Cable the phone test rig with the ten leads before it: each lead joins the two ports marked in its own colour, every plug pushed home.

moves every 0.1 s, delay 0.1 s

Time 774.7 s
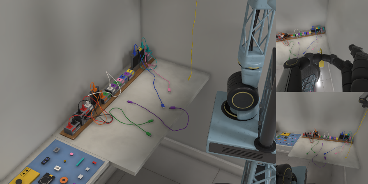C537 R584706741464587535569500572000t500488659i530594677m500507661r470594677e620639602

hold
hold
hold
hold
R500507500
R500516500
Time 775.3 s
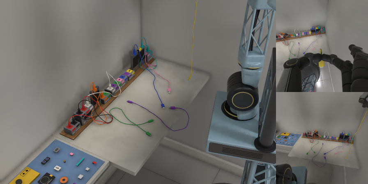C537 R584707741464587535569500572000t500488659i530594677m500507661r470594677e620639602

R496528502501500501500
R490534506502500502500
R484535510503500503500t500512492i500501499m500480486
R479532513503501503500t500515490m500476482r500501500
R477530514504501504500t500517488m500473479
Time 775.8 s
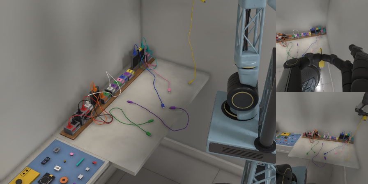C537 R578723745461584537569500572000t500488659i530594676m500507661r470595677e604640606

R475529515504500504500t500519486m500470476
R474528516504500504500i500501500r500500499
R472528517503501503500i500502499r500501499
R472527516503500502500t500520486m500469475r500502499
R472527515502500502500m500469474e470511519
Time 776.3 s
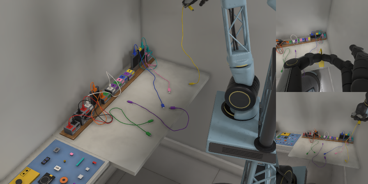C537 R564738754457580542570500572000t500488659i530596675m500507661r470596676e586644615

R471527514502500502500
R470527513502500502500t500521485m500467473
R471528511504500504500
R471528510505500505500t500522484i500499501m500466471r500498500
R471529508506500506500
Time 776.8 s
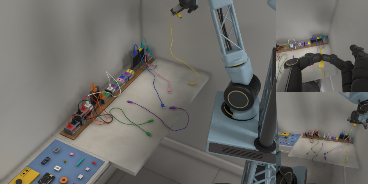C537 R549753760452575546569500572000t500488659i530596675m500507662r470596676e575650625

R470530506506499507500
R471530503507499508500e487510516
R472531502508500509500
R471532499509500510500e490511519
R472532496509499510500e490512521
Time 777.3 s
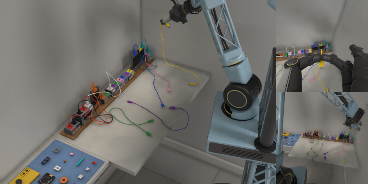C537 R535768762444564552569501573000t500488659i530596676m500507662r470595675e569654632

R474532493510499511500
R474533491510499511500
R475535489510499511500
R476534488510499512500
R478534485510499512500
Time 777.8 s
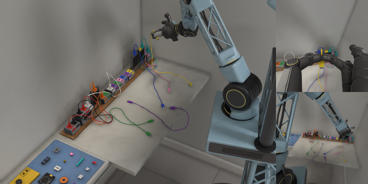C537 R521787758432540561567501574000t500488659i530595676m500507662r470595675e553668645

R478534483510499511500
R478533482510499511500
R478533482509499511500
R481527485507499509500
R485520489506499507500
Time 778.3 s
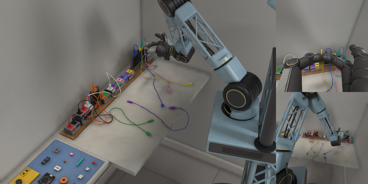C537 R510804749426518565566501575000t500488659i530595676m500507662r470595675e537688656

R487515492505499505500e489523512
R487516493504499504500e508513522
R486515494503500504500t500520485i500498501m500468474r500499501e527505534
R487514495503500505500t500522484m500466471e535505540
R485514494503499504500i500499500e532510538
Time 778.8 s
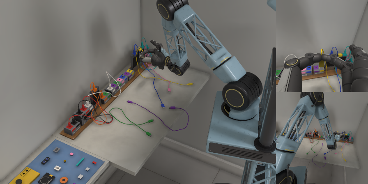C537 R503812746425507566566500575000t500488659i530594677m500507662r470595676e543695669

R482516494503498504500e527516535
R477520494504498504500t500522483e523524536
R473526495504498504500e518534537
R469528497503499504500e512537532
R468528499e508536526
